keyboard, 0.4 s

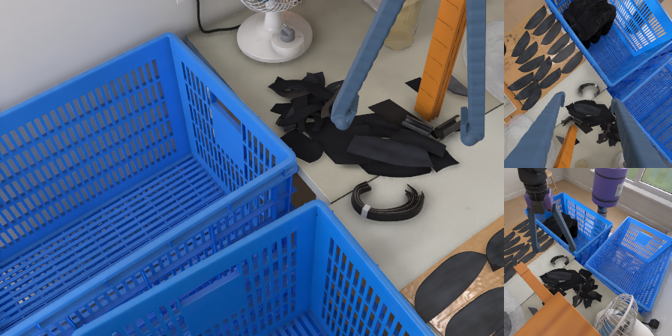R 195 652 571, -1 100 -1, -98 0 21, 160. Camera 1597, -5 80 60, 100 6 0

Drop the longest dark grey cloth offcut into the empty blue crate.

> d17 f53 w63 e11
